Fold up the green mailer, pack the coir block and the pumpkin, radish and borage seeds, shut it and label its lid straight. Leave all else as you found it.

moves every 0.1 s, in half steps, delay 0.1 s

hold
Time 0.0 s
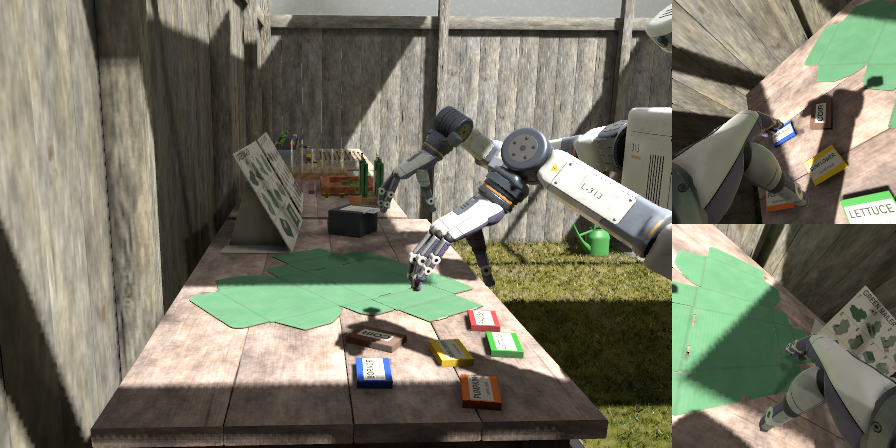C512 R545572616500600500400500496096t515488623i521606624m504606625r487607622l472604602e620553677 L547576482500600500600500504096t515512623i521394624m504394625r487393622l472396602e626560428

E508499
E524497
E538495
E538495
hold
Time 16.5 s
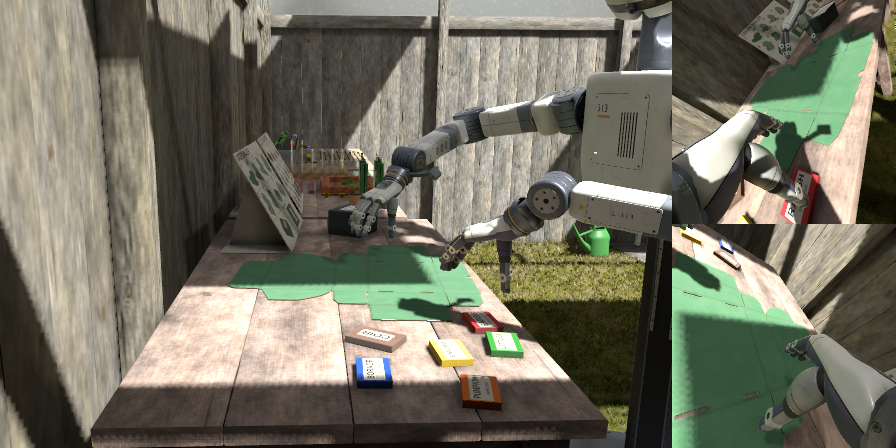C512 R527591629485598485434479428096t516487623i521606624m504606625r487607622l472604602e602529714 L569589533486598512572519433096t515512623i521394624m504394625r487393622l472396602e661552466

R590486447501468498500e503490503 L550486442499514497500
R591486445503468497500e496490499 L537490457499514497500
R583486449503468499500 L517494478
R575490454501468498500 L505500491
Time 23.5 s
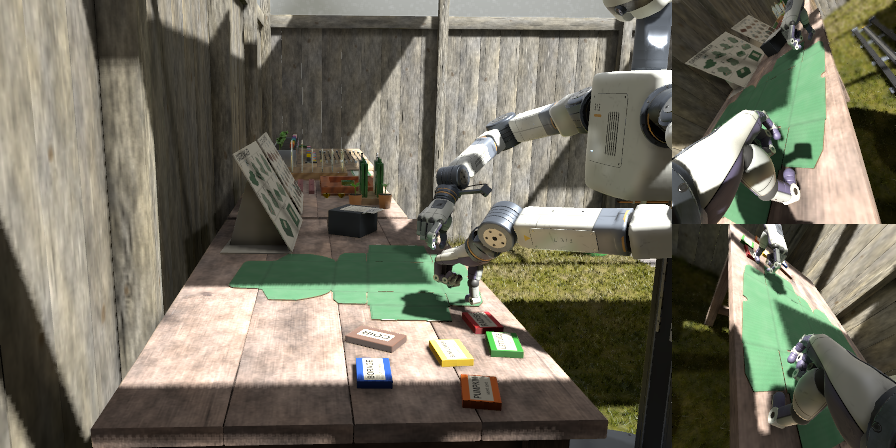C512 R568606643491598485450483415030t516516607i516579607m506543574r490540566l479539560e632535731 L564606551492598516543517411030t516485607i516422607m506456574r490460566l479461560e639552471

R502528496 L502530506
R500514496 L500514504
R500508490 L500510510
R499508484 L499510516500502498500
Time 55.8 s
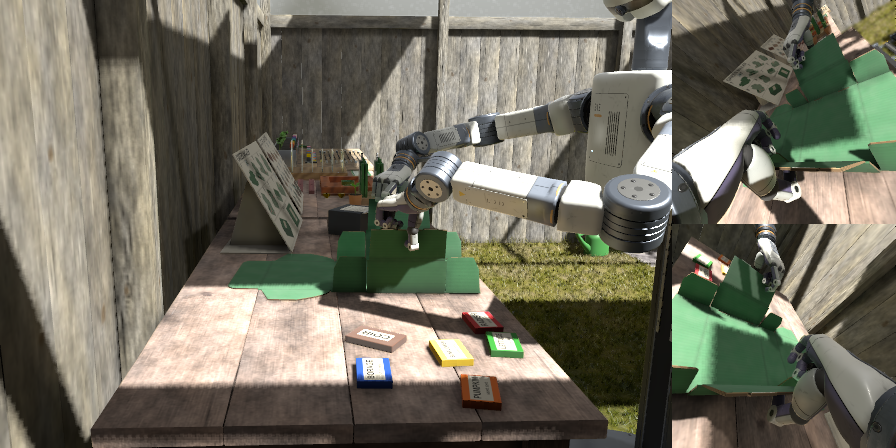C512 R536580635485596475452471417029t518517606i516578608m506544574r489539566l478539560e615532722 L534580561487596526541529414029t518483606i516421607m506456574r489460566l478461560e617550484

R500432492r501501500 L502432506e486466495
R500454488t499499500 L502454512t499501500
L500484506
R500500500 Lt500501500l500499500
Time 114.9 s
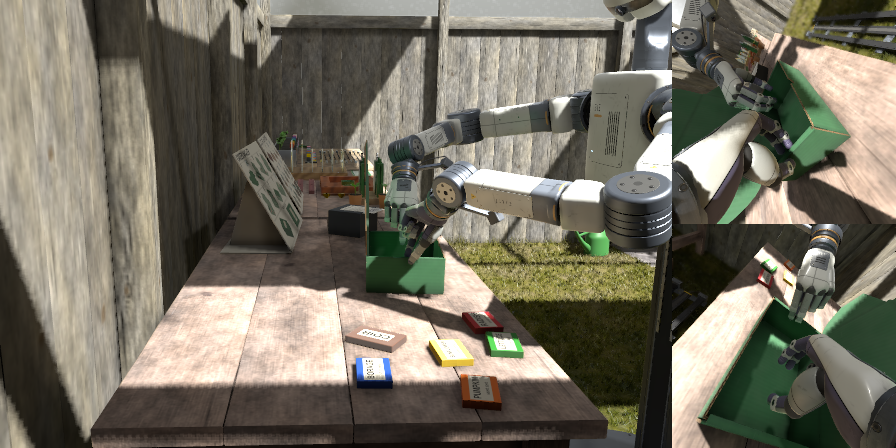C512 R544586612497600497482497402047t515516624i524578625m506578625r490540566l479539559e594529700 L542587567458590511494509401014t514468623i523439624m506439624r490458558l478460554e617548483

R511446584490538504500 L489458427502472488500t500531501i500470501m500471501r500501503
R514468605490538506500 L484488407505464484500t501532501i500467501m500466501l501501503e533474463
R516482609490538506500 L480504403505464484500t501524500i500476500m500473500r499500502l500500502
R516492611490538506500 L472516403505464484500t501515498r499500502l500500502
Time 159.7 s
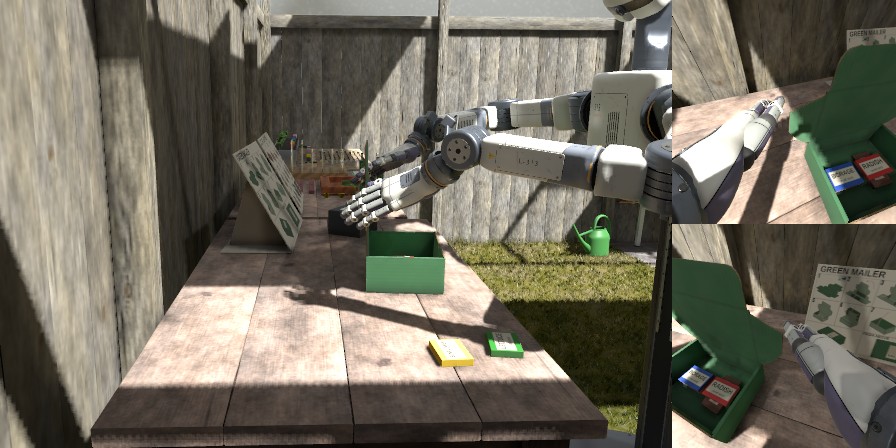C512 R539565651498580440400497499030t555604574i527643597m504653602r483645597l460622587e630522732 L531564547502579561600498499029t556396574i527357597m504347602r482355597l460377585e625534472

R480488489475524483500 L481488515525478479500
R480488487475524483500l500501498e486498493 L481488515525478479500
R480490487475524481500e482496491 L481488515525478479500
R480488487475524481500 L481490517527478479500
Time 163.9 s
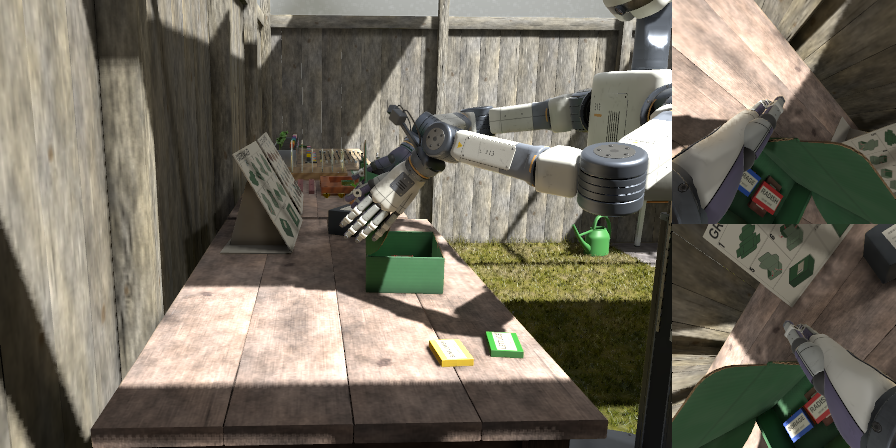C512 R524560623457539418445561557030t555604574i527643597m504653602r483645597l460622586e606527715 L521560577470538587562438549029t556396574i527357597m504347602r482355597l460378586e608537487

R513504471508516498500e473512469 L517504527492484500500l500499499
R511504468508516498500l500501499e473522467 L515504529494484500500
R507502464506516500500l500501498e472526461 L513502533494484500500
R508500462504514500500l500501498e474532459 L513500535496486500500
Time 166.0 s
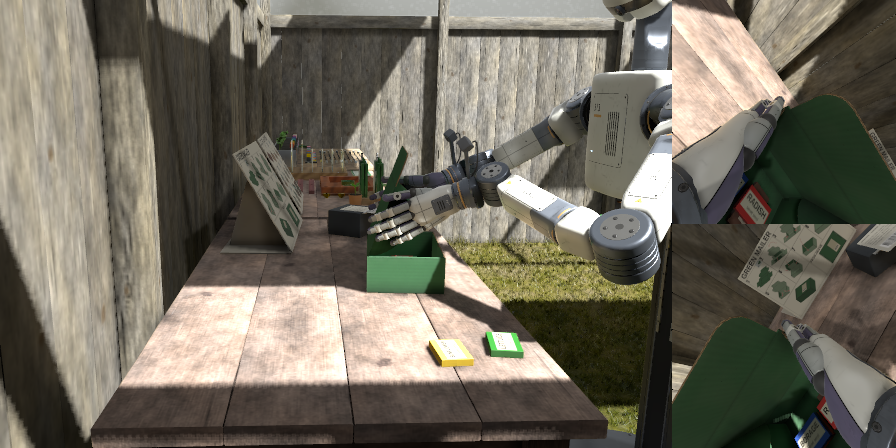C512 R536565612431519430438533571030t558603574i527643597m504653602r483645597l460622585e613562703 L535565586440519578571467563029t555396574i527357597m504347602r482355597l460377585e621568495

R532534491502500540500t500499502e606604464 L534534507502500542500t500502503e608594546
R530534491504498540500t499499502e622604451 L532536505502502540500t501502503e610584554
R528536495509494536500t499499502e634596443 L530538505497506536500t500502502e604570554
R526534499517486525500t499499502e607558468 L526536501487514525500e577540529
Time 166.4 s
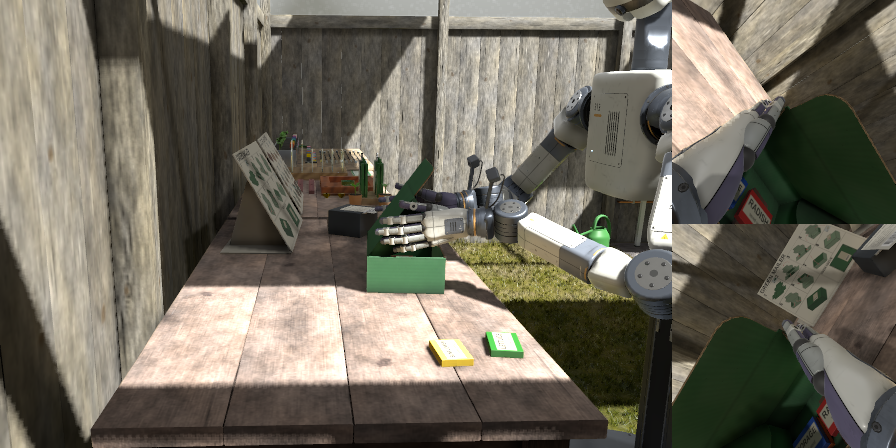C512 R543571612429498430430511571030t557604574i527643597m504653602r483645597l460622585e633582698 L542571586437498578578489562029t556396574i527357597m504347602r482355597l460377585e642586502

R522528503523478515500t499499502e570518501 L522530499477522517500t500501503e548512502
R516526505530474509500l500499501e543496522 L516524497473526513500t500501503e527496481
R514524505532474507500e531492525 L514524497471528513500e513488473
R514522507532474507500t500499503l500501500e523488529 L512524496470528511500t501502503e501480464
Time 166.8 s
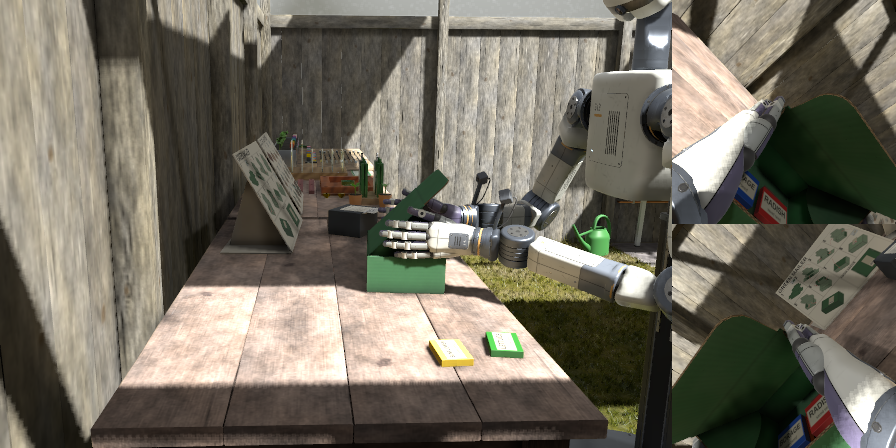C512 R548577612439500421421493561029t554605574i527643597m504653602r483645597l460622585e650588696 L546576584448499586585507552029t555396574i527357597m504347602r482355597l460377585e653590503

R514522505532472507500l500501500e515484531 L512524494468526511500t502502503
R512524506534474509500t502498503e511484528 L510524494467524513500t502503504
R510526506534476509500e507484526 L510526496467524515500t502503504
R510528506534476511500e499480528 L510528496467524515500t502503503
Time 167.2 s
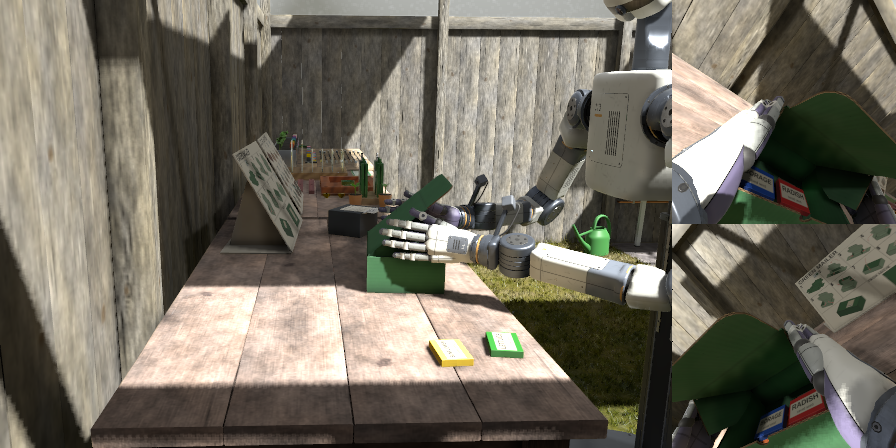C512 R551581615452514413413477544028t554605574i527643597m504653602r483645597l460623585e654586702 L549581582463514592591523534028t555395574i527357597m504347602r482355597l460377585e653585495

R510528506534476511500t499498504e487470535 L510528496465524515500
R508528506536476511500t502497504e474460545 L508528496465524515500
R508526506538478512500e466452551 L506526494463524517500t503504504
R508528506540478510500e460446550 L506526494463522517500t502504505
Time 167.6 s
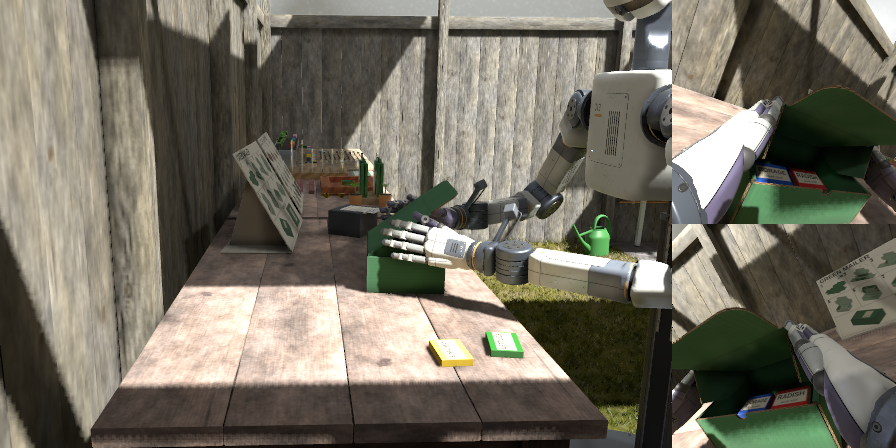C512 R553586618463529412411462525028t553605574i527643597m504653602r483645597l460623585e654581708 L551586579474529592592537514028t553395573i527357597m504347602r482355597l460377585e651580489

R506528504540478510500e454440550 L506526496463522517500
R506526504540478510500e448434548 L504526496461522514500t504504505
R504526504540478510500e442428548 L504528496459520514500
R504528504542480510500t504495505 L504528498459520514500
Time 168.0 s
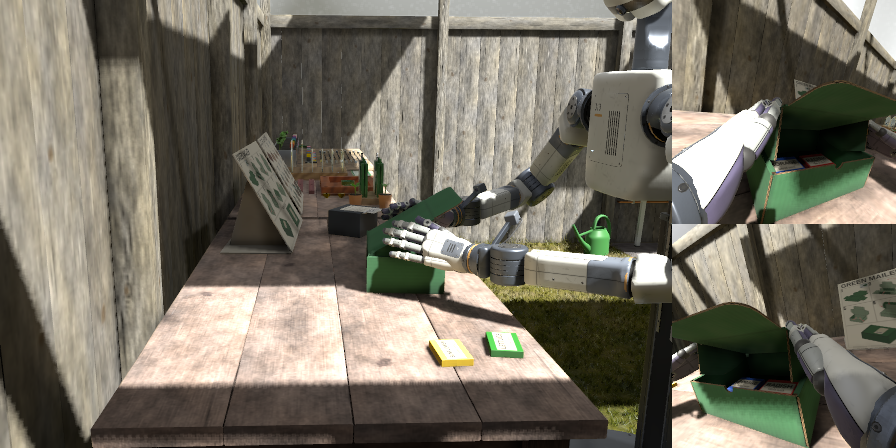C512 R555590621471546416413451504027t551606573i527643597m504653602r483645597l460623585e650573716 L552590575481546587587548493028t550395574i527357597m504347602r482355597l460377585e648574484

R504528502542480510500 L504530498459520514500t506505504
R504528500544480510500t508494505 L502528498457518516500t507505504
R504528500546482510500t512493504 L502528500457516516500t509506504
R504528500546484512500t516492504 L502530502457516516500t511506504
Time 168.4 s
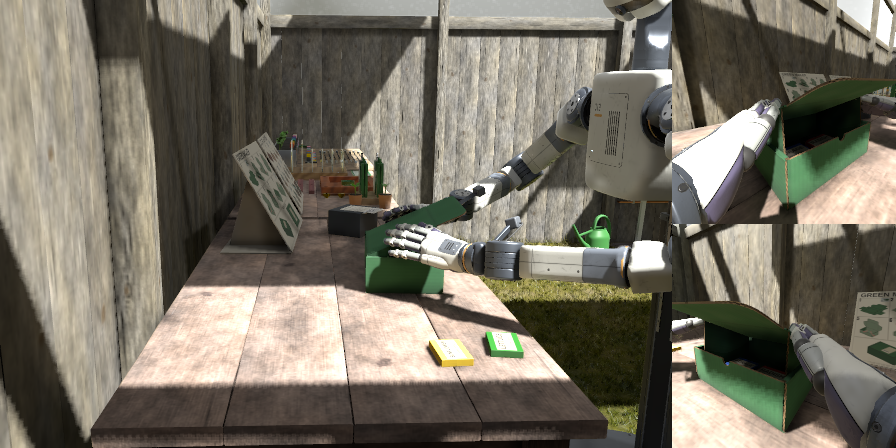C512 R555594625475563426417446483026t544607574i527643597m504653602r483645597l460623585e642562722 L552594571484563576580554473027t548394575i527357597m504347602r482355597l460377585e643567479

R500526502545484514500t518491504 L502530504455516516500t514506503
R494520502545486516500t522491504 L502526504455516518500t517507501
R488520512545490518500t516493501 L494528490457510520500t513506500
R494532510535494519500t510495500 L491532486469506525500t507503498
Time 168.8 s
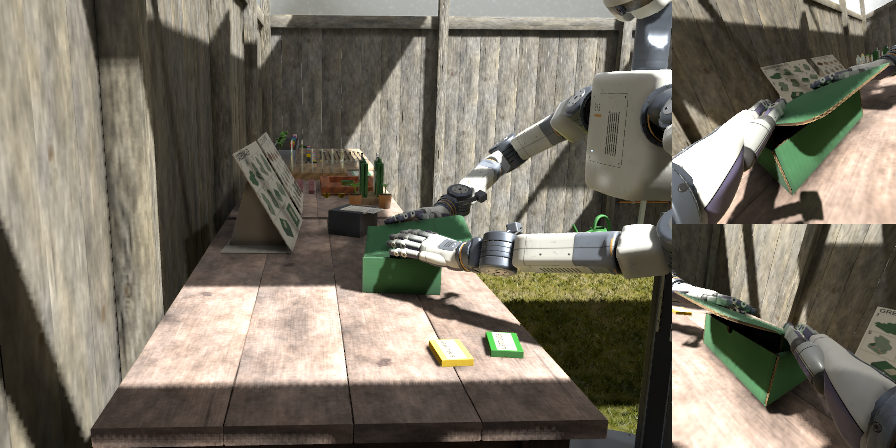C512 R555599627474577442425446462032t556602577i527643597m504653602r483645597l460623586e632548726 L552599570482578560570553452032t558399578i527357597m504347602r482355597l460377585e636558476

R492530510525498523500t498502498 L492534490481502525500t503501499
R498524506511498516500t494503500 L498526496491500516500
Rt492504500 Lt498499500
Rt494503499 Lt498498500
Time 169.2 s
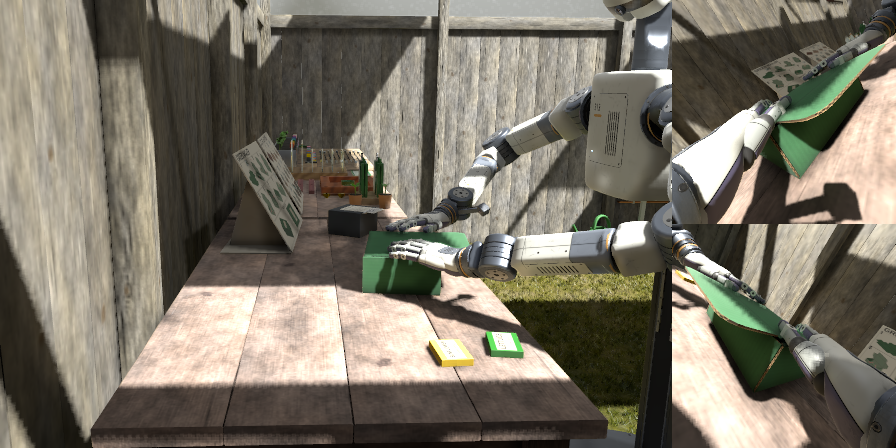C512 R554605629465582455433444451033t561600576i527643597m504653602r483645597l460623586e629547725 L550604568471582549561556443035t564402576i527357597m504347602r482355597l460377585e636558476

Rt497503498 Lt501500499
Rt500502498 Lt498498499
R500488498t500501499 Lt497498498
R500466498t499501500 Lt496497499
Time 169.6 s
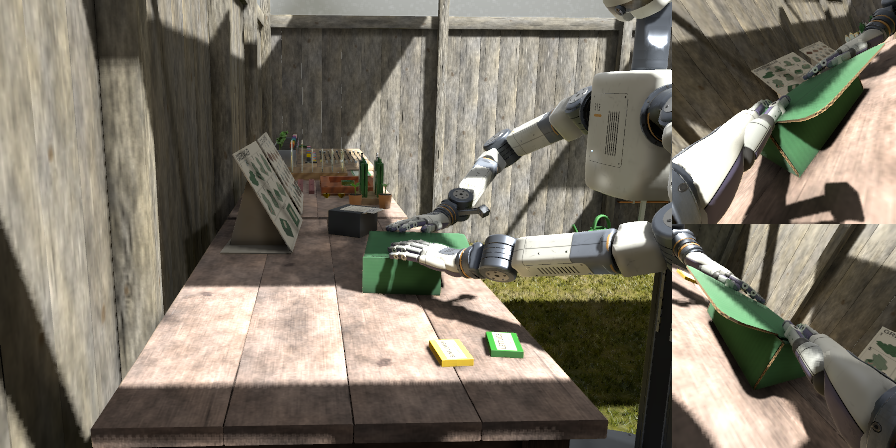C512 R554605629465582455434444450030t557603574i527643597m504653602r483645597l460623586e630547725 L550605567470582549561555443033t563400575i527357597m504347602r482355597l460377585e636557476

R498444496502508496500 Lt497498499
R498438494506518488500 L500500502t500500499
R501436486511524484500 Lt497499500
R503440470511528480500
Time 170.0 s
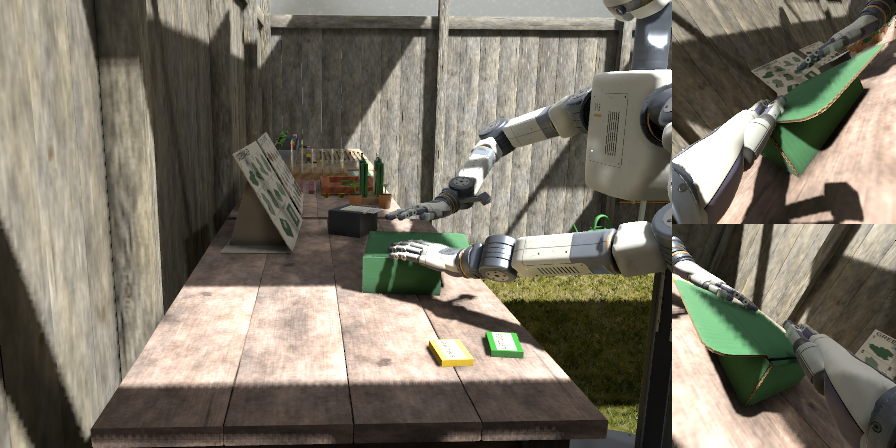C512 R553597629464583457431446452029t556604574i527643597m504653602r483645597l460623586e625537727 L550605568471582549561555443030t559397574i527357597m504347602r482355597l460377585e636558476

R504442454511530478500 Lt499500501
R496452440513530477500 Lt499500501
R493464432513530478500
R501470428513532478500 Lt498499500
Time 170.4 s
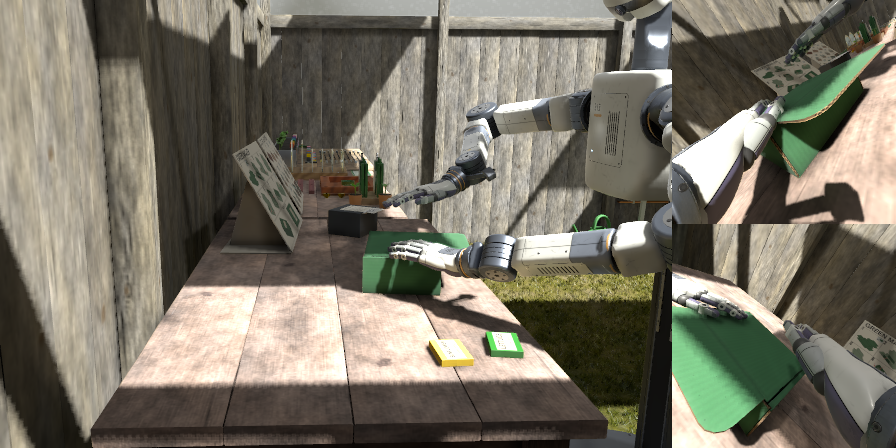C512 R554584621470591472414461466029t555604574i527643597m504653602r483645597l460623586e611526720 L550605568470582549561556443030t557397574i527357597m504347602r482355597l460377585e636558476

R513472426513532478500e410476398
R521470427513530480500e418472393
R519472427513530480500e429478385
R515478427513532480500e439486381
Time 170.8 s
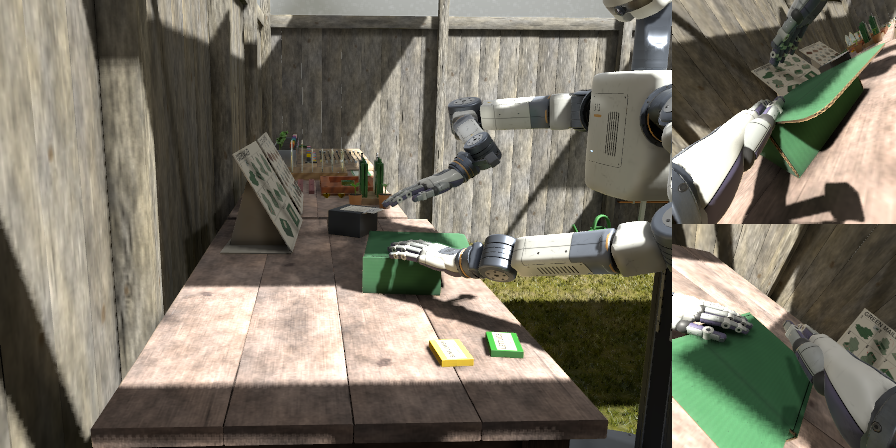C512 R556579607479597485404477483029t555604574i527643597m504653602r483645597l460623586e593521700 L550605568470582549561556443029t555396574i527357597m504347602r482355597l460377585e636557476

R511492430513532478500e449488380 L500502500
R506512448513532478500e464498396
R501522470511528482500e479498425
R498516488506516490500e490494460
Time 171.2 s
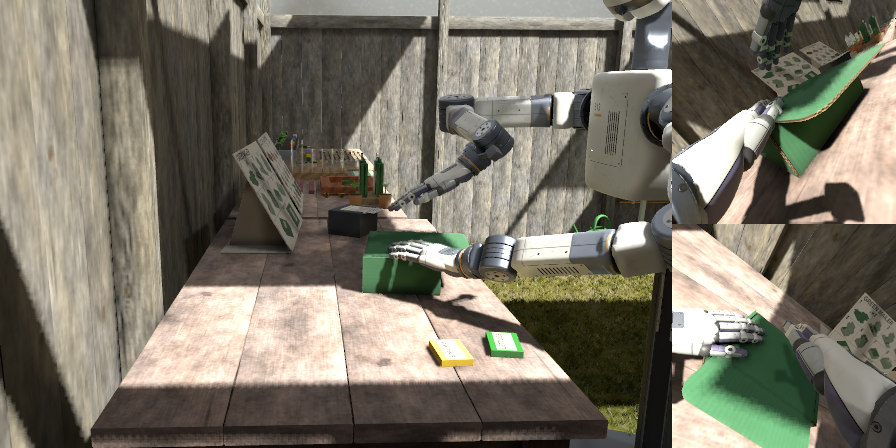C512 R559577594492600497400492504029t555604574i527643597m504653602r483645597l460623586e583519677 L550605568470582549561556443029t555396574i527357597m504347602r482355597l460377585e636558476

R498506498
hold
Lt500501501
hold
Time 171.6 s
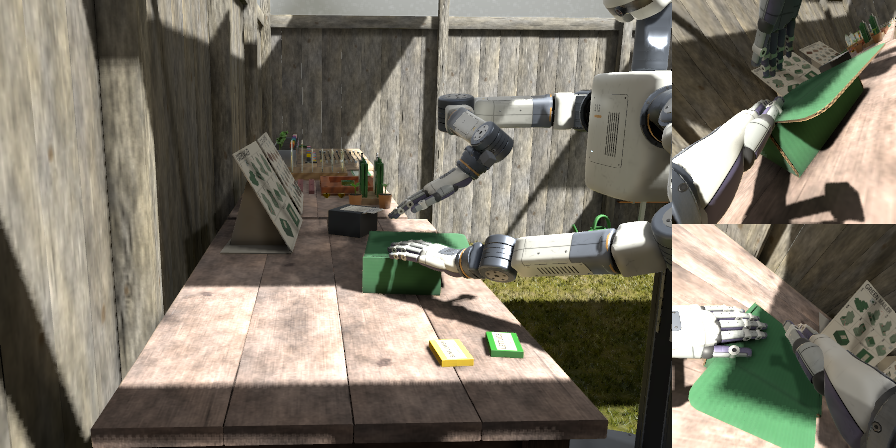C512 R559579592496600501401496511029t555604574i527643597m504653602r483645597l460623586e581519672 L550605568470582549561555443029t555396574i527357597m504347602r482355597l460377585e635557476

Rt506496502i500498503m500499501
Rt520477514i498492509m500491508r500497504
Rt520448532i496477520m500480515r502487512l503496505 Lt500499500
Rt494421544i495469522m500469517r503476518l506492509
Rt450410537m500465515r504470518l509486513 Lt501500500
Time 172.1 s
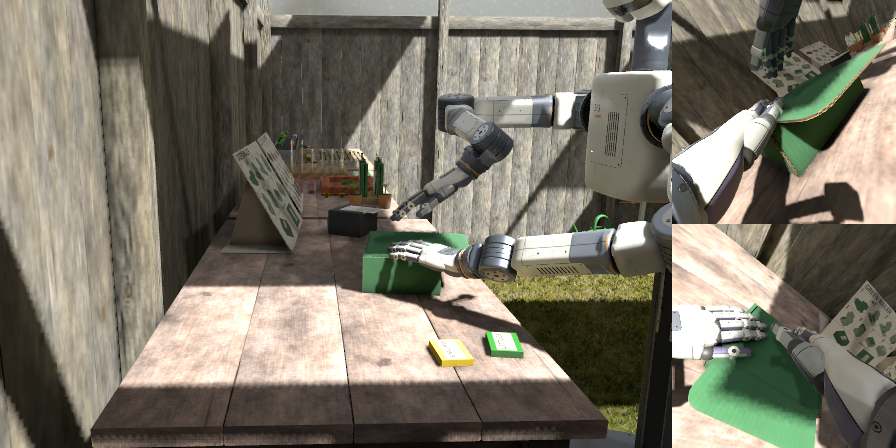C512 R559579592496600501401496510036t568592582i526638603m504648607r483643599l460623586e581519672 L550605568471582549561555443029t554396575i527357597m504347602r482355597l460377585e635557476

Rt445433519m500477508r503476512l509486512 Lt502501500
Rt457462503i499492504m500485504r502485506
Rt486484497
Rt492494498l501499501
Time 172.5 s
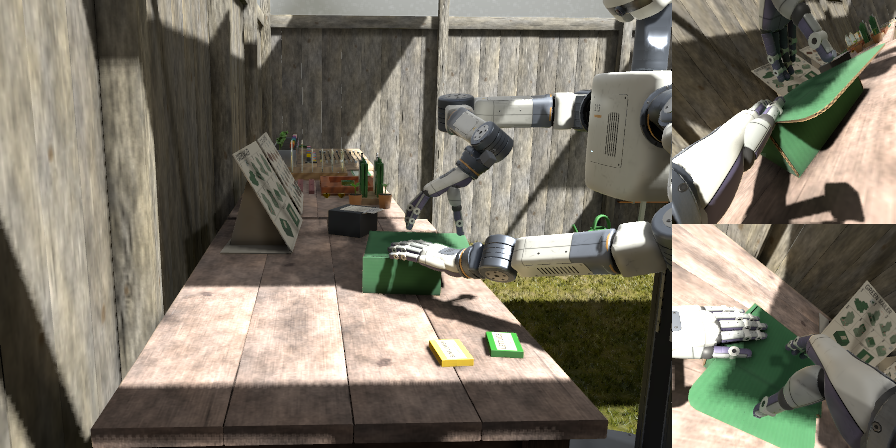C512 R559579592496600501401496510096t528498626i521610622m504611625r487611620l470608600e581519672 L550605568470582549561556443029t556396575i527357597m504347602r482355597l460377585e635558476

Lt500500499
R500502500 Lt500499500
R500516500
R500532500 L500498500
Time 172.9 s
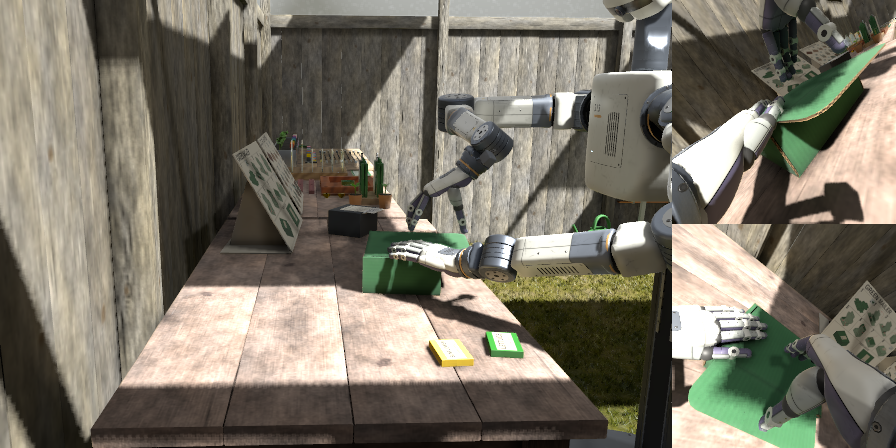C512 R559579592496600501401496510096t516488623i521605624m504606626r487607621l472604602e581519672 L550605568471582549561555443029t556396574i527357597m504347602r482355597l460377585e635558476

R500540500 L498486500
R500540500500500502500 L496472502498502502500e488476494
R502538500502500512500 L488456510492510502500t499500500e470460495
R504536500503500522500 L479450515484518501500
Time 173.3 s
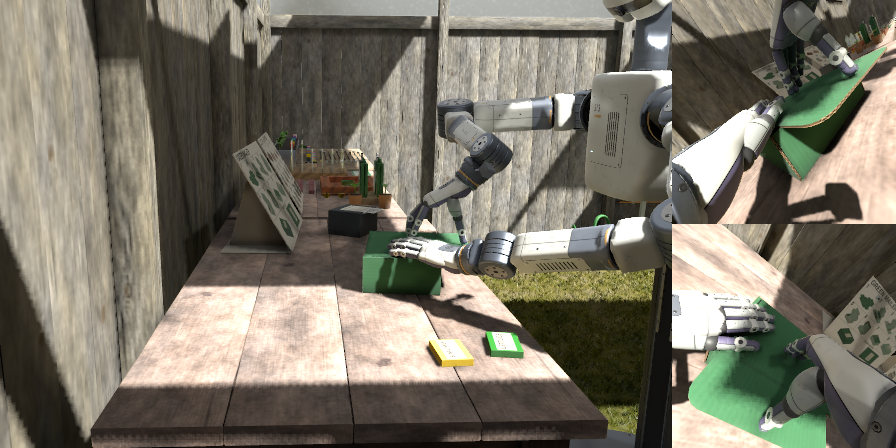C512 R559586592496600501401496510096t515488623i521605624m504606626r487607621l472604602e582523671 L550602568470582548560556443029t556396574i527357597m504347602r482355597l460377585e634555475

R504536500503500530500 L463452523480524501500
R502540500503500530500 L453468528480524499500
R502538500503500528500 L447474534480524499500
R500534502503500522500e499518478 L445476536478524501500
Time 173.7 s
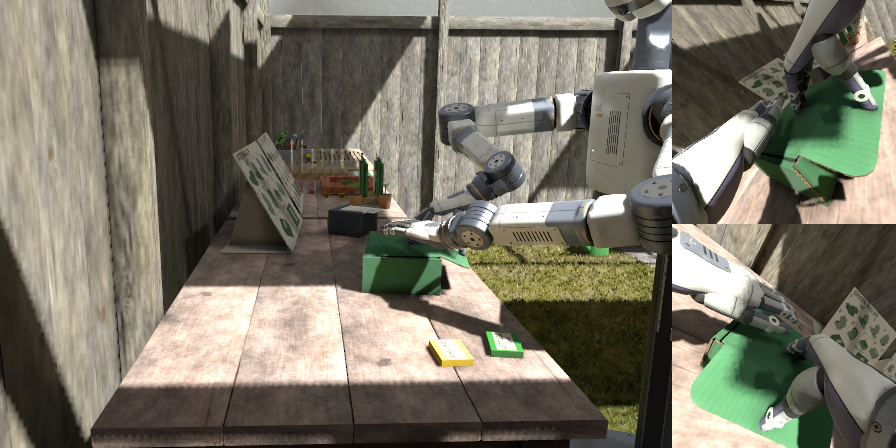C512 R559590592476597502403476510096t514489623i521605624m504607625r488607621l472604602e581527668 L544593572476588542550548428029t555396574i527357597m504347602r482355597l460377585e624548478

R500530502503500516500m500499501 L445476536480524501500
R498524502502500512500t501498499 L445478536480522501500
R506508502502500508500t502497499 L445478534480522501500
R516490501502498504500m500497501 L447480536478522501500
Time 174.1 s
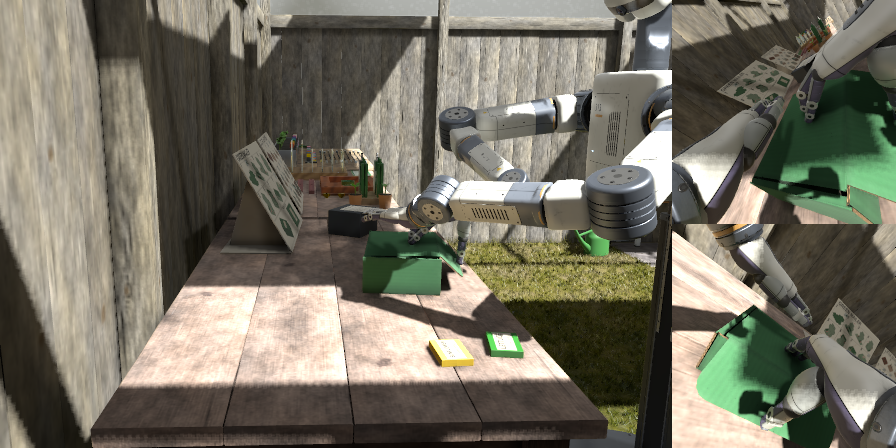C512 R559593592463593504408463510096t514489623i521607624m504609625r488607621l472604602e581529663 L535589578481592534538538416029t555396574i527357597m504347602r482355597l460377585e610546489

R524482499m500496501 L447478536480524501500
R530482497500500502500 L449476536480524501500
R528496497500500500500m500499500 L449476536480524501500
R520510497500500498500t500507502i500493501m500496500r500494500l500497502e500506490 L451480534478522501500
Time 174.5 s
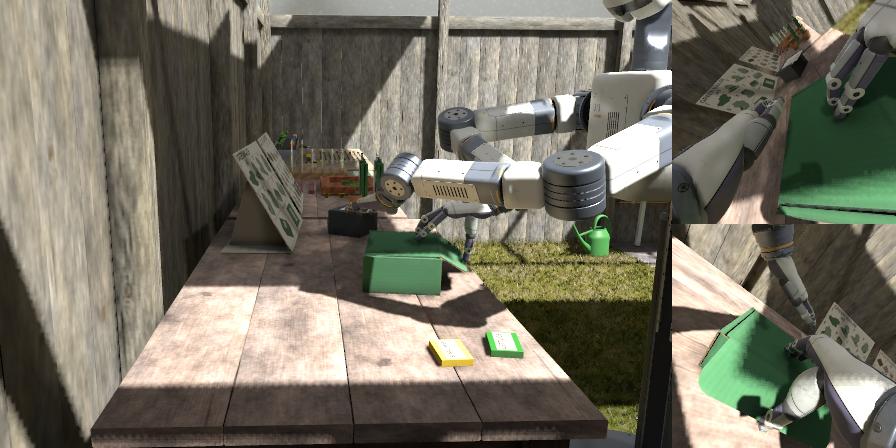C512 R563590592460591504409460509096t516487623i521606624m504605626r488607621l472604602e581529662 L523584585486597521521524405029t555396574i527357597m504347602r482355597l460377585e597540503

R514512499500500504500t499506502e501506486 L453490532478522503500
R514506499502500512500m500496500r500494500l500497502e501510480 L459498528480522503500
R518500499501500516500t499503501m500501500l500497502e501510476 L473510521480522501500
R516500499501500516500t500508501i500498501m500500499 L488516512480522501500
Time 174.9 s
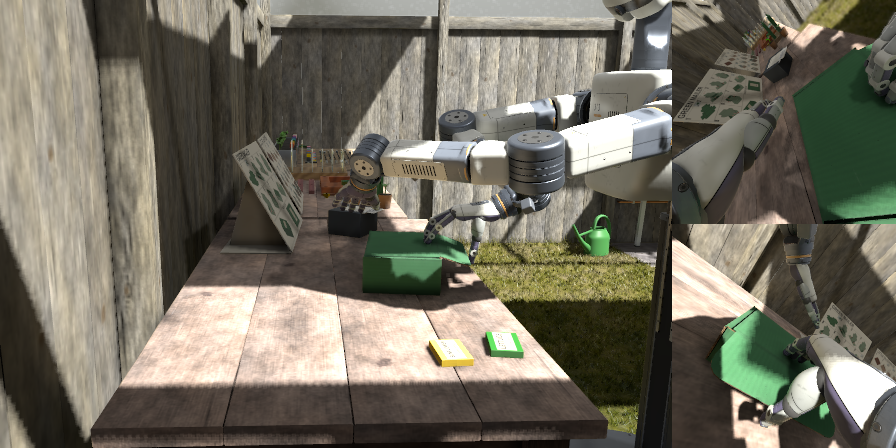C512 R567591592457590505410457509093t515492624i521599625m504601626r488601621l472601604e581531659 L514582592487599509505510401029t555396574i527357597m504347602r482355597l460377585e588534523

R510500498t500502500i501500500m500497500 L496514504486514501500
Rt500504501i500496501m500498500
Rt500497499i500501500m500498500
hold
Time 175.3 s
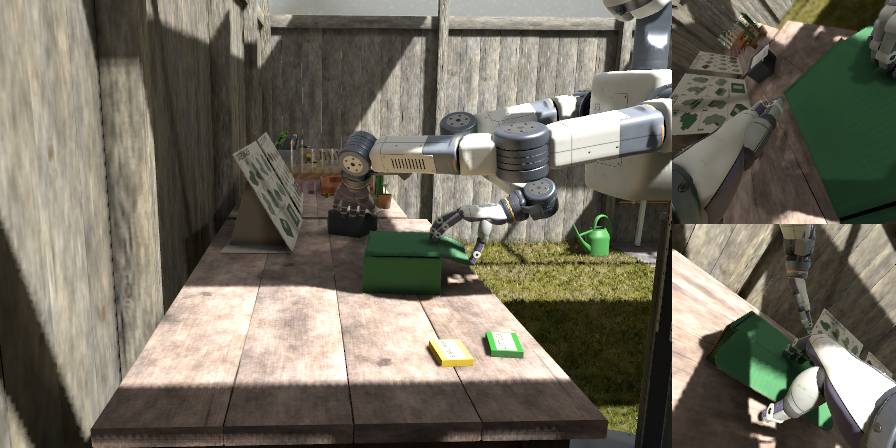C512 R569591591450587505414450509087t515497625i521597626m504599625r488600621l472599605e581532656 L512584593487599501495500400029t555396574i527357597m504347602r482355597l460377585e586531533

hold
Lt504502501i500501502
Lt519519511i498508509m500506506r500502503l500500501
Lt522547530i496522520m500519515r502510510l502503504
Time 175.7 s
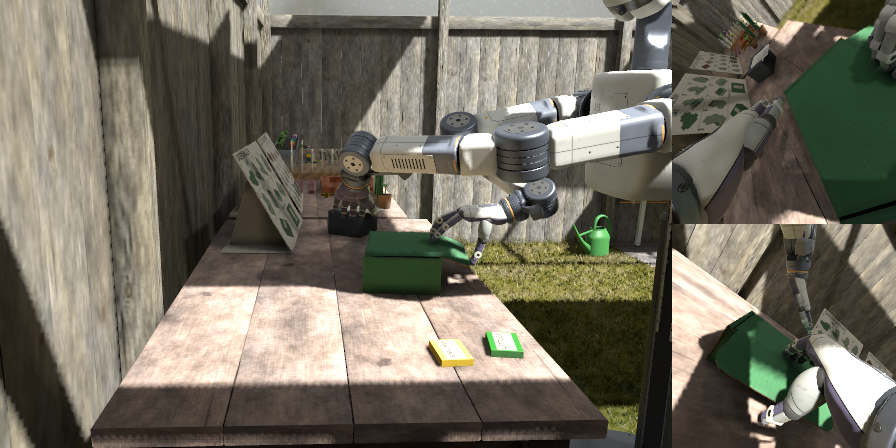C512 R569591591451587505414450509089t515495624i521598626m504599625r488600621l472599605e581532656 L512584593487599501495500400029t556396574i527357597m504347602r482355597l460377585e586531533

Lt500575544i495532524m500533520r503522517l506508510
Lt457590540i497524516m500534514r504526518l509514514
Lt445572522i498516508m500527508r503519511l509515513
Lt457538506i499508503m500515503r502515507l506510508
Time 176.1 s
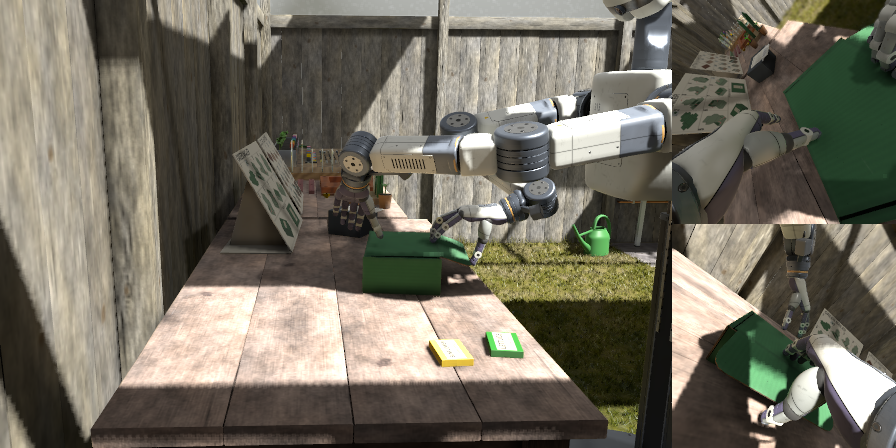C512 R569591591451587505414450509089t515495624i521598626m504599625r488600621l472599605e581532656 L512584593487599501495500400060t572453611i522382619m504373620r485371611l464382591e586531533

Lt480520497r501511504l503505504
Lt493509498
R498500500 L500516502t494505498
R494500500 L502542506
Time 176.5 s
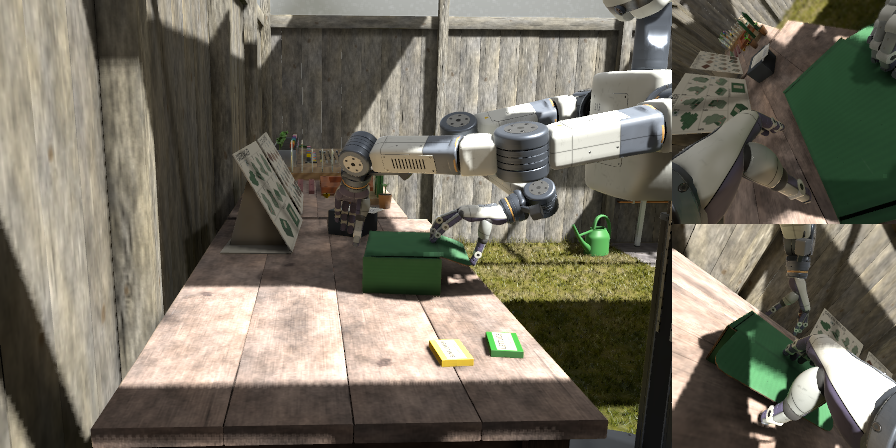C512 R569591591451587505414450509089t515495624i521598626m504599625r488600621l472599605e581532656 L512584593487599501495500400096t520511624i521398626m504393625r487392621l471396602e586531533

R490498500500502502500 L508556506
R486492499500502506500 L518548503
R484484499500500508500 L518528499
R480476501502500508500
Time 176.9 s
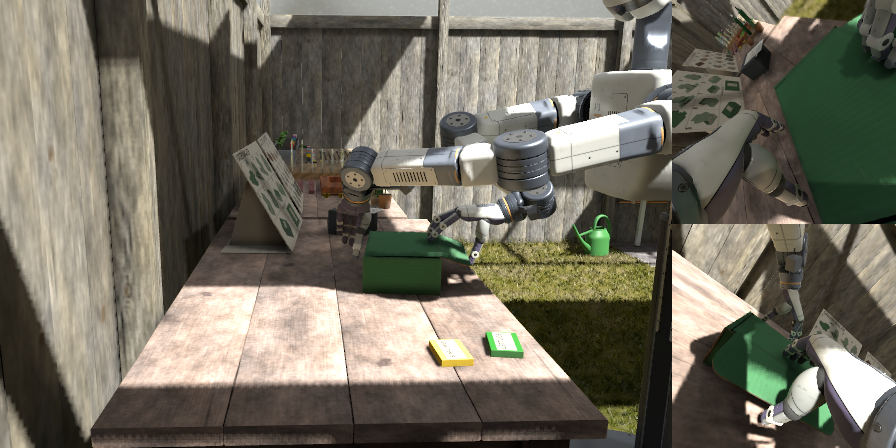C512 R567591591449586505414449509089t515495624i521598626m504599625r488600621l472599605e581532656 L513593594487599501495500400096t515512623i521399626m504393625r487393621l472396603e587535534

R478474503502500506500 L504502500
R474472505502500506500t500504501 Li501495498
R472474505500500506500t500507501e496470506 Li501494498
R468476505500500508500t500510502e498476506 Lt502501500
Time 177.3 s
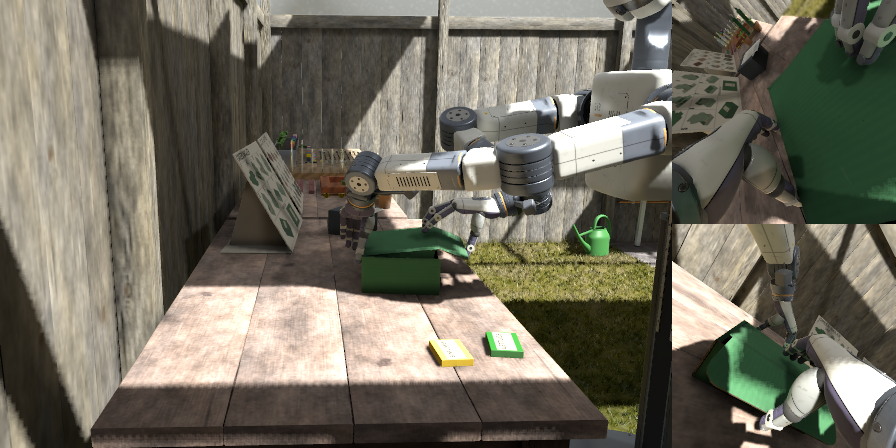C512 R563586592445584506417445508096t515488623i521598626m504599625r488600621l472599605e581528658 L515594593487599501495500400096t513512623i520399626m504393625r487393621l472396603e587537532

R464480505t500511503e498476510 Lt503501500i502493498
R460484504t500511502 Lt504501500
R456490506500502496500t500511503 Li503494498
R456494506498502490500t500511502 L502500502t505501499
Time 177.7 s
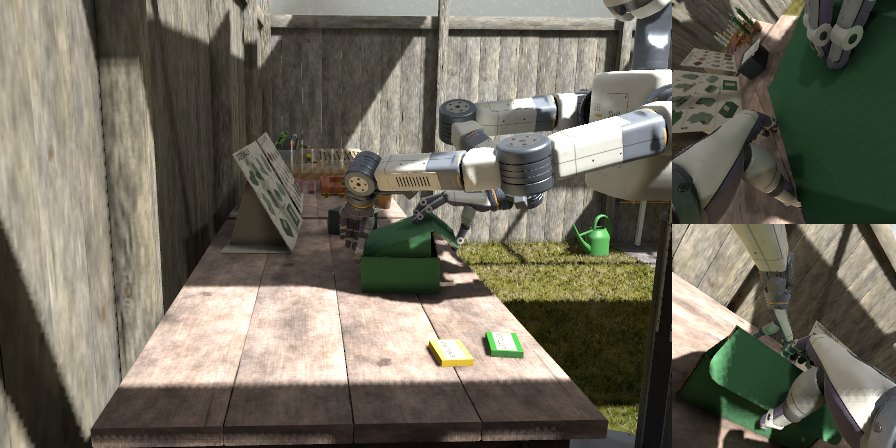C512 R557581592443582506418443508093t515491623i521598626m504599625r488600621l472599605e580524659 L515594593487599501495500400096t513512623i520395624m504393625r487393621l472396603e587537532

R460496506499500486500t500510502 Lt504501500
R462496506498500488500 Lt504501499
R472498505500500490500 Li501499499
Lt505500499i501499499
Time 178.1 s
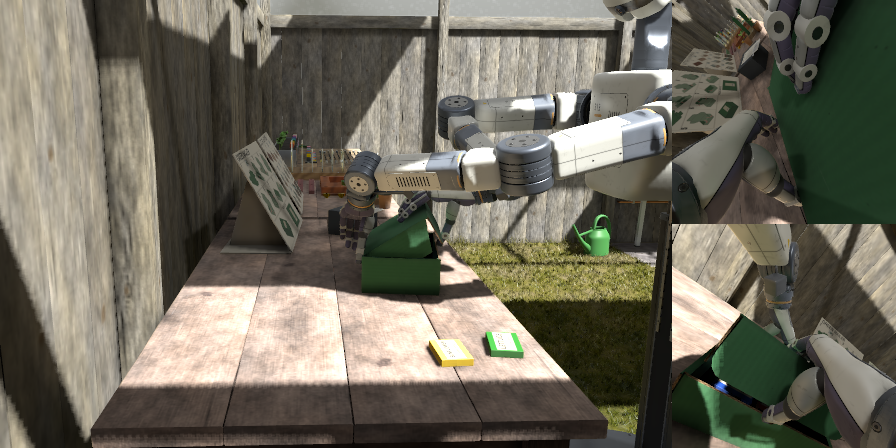C512 R549580593450586505414450509087t515497625i521599626m504599625r488600621l472599605e580521664 L515594593487599501495500400096t515512623i521392623m504393625r487393621l472396603e587537532

Rt500504501 Lt502500500i501499500
R498500500 Lt501498501i501500500
Rt500503501
Lt503497501
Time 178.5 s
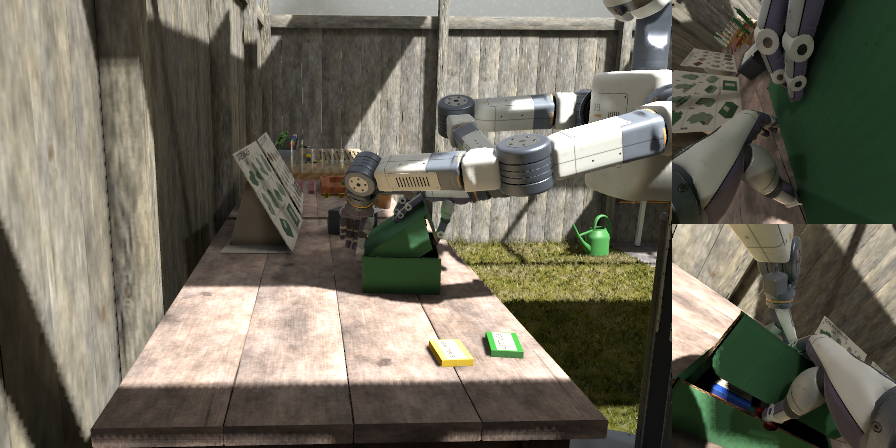C512 R548580593452587506413452509087t515498625i521599626m504599625r488600621l472599605e580521665 L515594593487599501495500400096t517511623i521392623m504393625r487393621l472396603e587537532

Rt501503500 Lt504498500i501500500
Lt503498500i501501501
Rt501503500 Li501500500
Rt501502500
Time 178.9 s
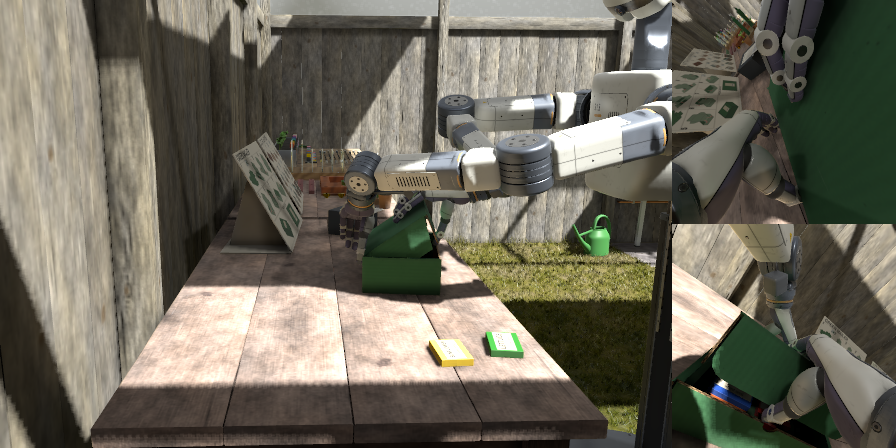C512 R548580593452587506413452509087t515497625i521599626m504599625r488600621l472599605e580521665 L515594593487599501495500400096t517508623i521393624m504393625r487393621l472396603e587537532

hold
Li501499499
Rt500502501 Lt502499500
hold
Rt500502501 Lt501499500i501496498
hold
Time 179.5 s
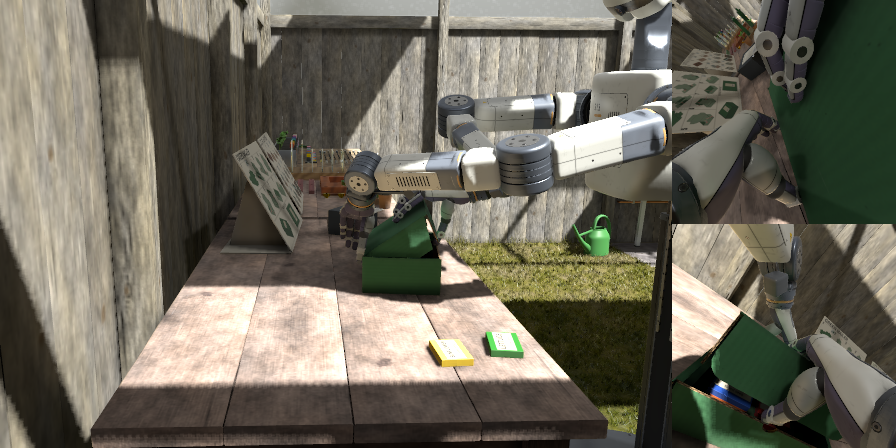C512 R548580593452587506413452509088t515496624i521599626m504599625r488600621l472599605e580521665 L515594594487599501495500400096t517508623i521397625m504393625r487393621l472396603e587537532

Li501495498
hold
Li500495498
Li500495498
Li500495498
R496504502498500494500t501503500 Li501495498
R490508504497498484500e501490514 Li501495498
R486510503497498478500
R486510503497500474500i500499500
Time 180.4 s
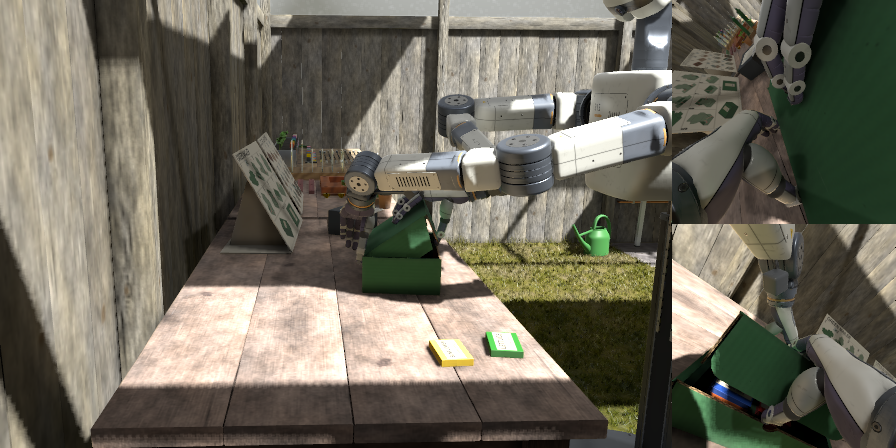C512 R547581593456590504411456509089t515495624i521599626m504599625r488600621l472599605e581520666 L515594593487599501495500400096t516507623i521394624m504393625r487393621l472396603e587537531

R490512502499500474500t500503501i500498500
R492514502499500476500m500497501
R494518502497500478500t500506502i500495501
R494520502497500476500t500509502i500494501m500495502r500498501
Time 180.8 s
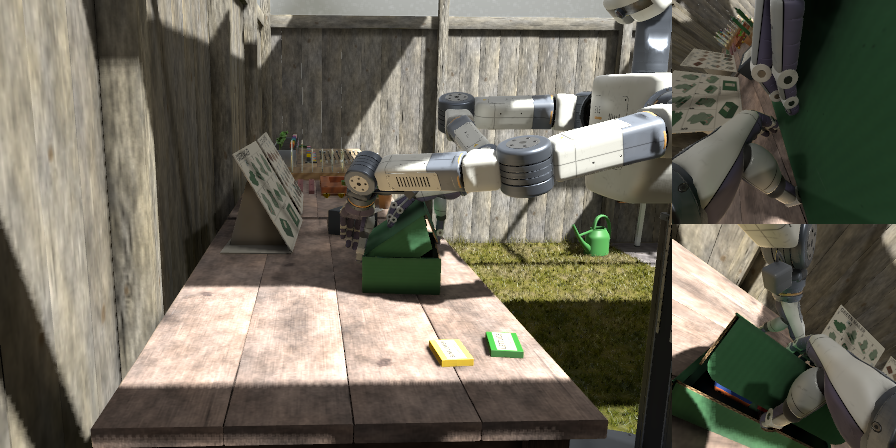C512 R546581593469595503405469509096t515491623i521602624m504602624r488601621l472599605e581519669 L515594593487599500495500400096t515506623i521394624m504393625r487393621l472396603e587537531

R496524502497500476500i500493502m500494502 Lt503501500i502497499
R496524502499500476500t500509502m500496501l500498501
R500524502499500476500t500510502i500494502l501496502 Lt503501500i502497499
R502518502499500478500e502500508 Lt503501500i502498499
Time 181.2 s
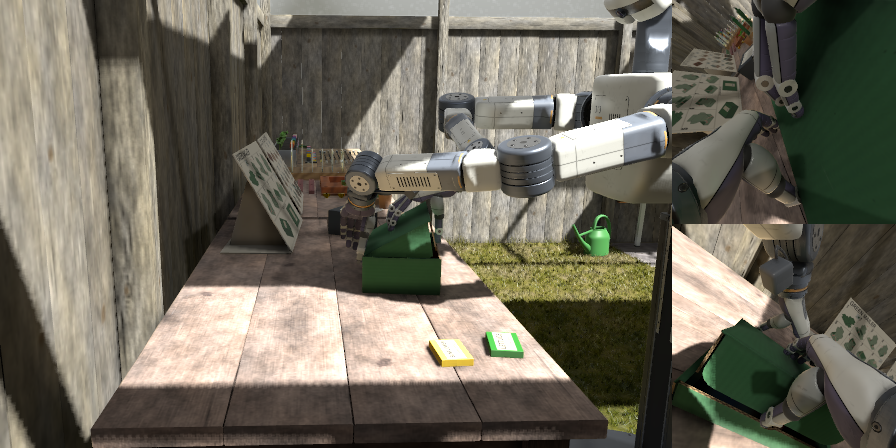C512 R546583593479598502403478509091t515493624i521599625m503599625r488599622l472599605e581519671 L515594593487599500495500400096t515507623i521393624m504393625r487393621l472396603e587537531

R506516502497500478500t499507501i501498500e502498506
R508516502497500478500t499505501
R510520500499500476500t500505501 Li501499500
R508518500499500474500m500497501l500499500
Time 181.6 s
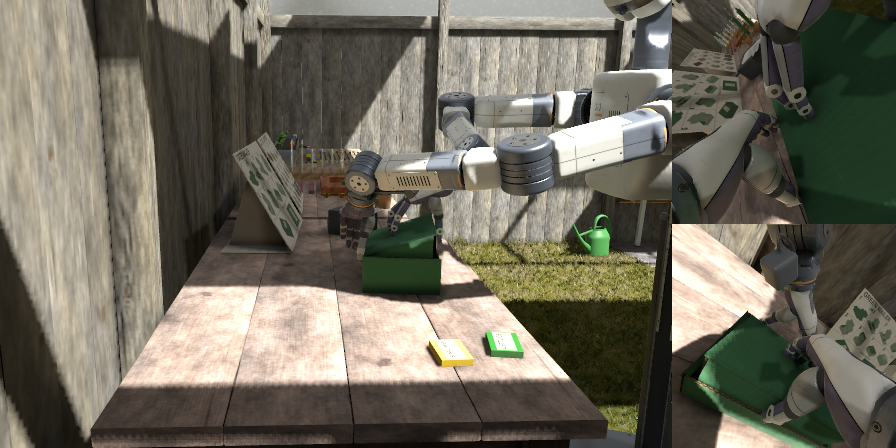C512 R547584593490599501401490509089t515496625i521599625m504601625r488599622l473595607e581518672 L515594593487599501495500400096t516507623i522393623m504393625r487393621l472396603e587536532

R508520500497500472500t500502500 Li501500500
R506524502497500470500r500501500 Li501501500
R504526502497500472500 L492494496i501501500
Rt500501500i500498500l500503499 L480480489i501501500
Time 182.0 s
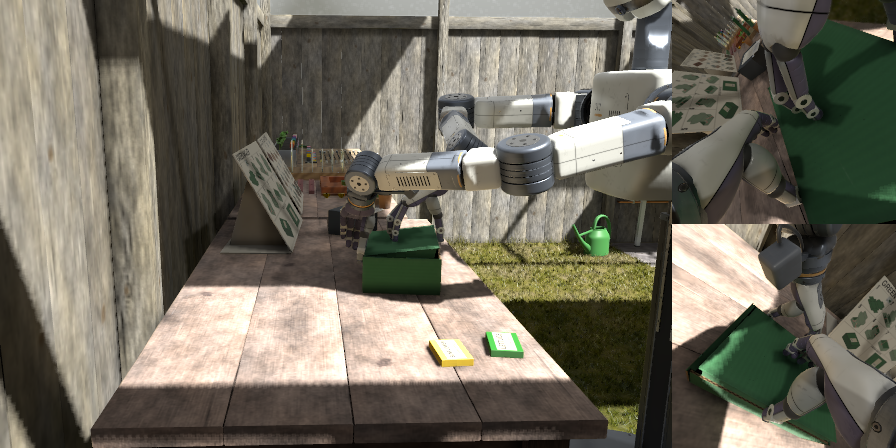C512 R548585593501600500400501510089t515497625i521599625m504604624r488599622l473594607e582519673 L515594594487599501495500400096t516507623i522393624m504393625r487393621l472396603e587537532

R504506502498500488500t500497500i500502500 L475456477t501501500i500501500
R506486502m500493502 L481432463t498503501i499501501
R504464512500500496500m500492502l500503499 L496424450498500498500t497503500
R499442528500496506500 L512428440494500494500t498503500
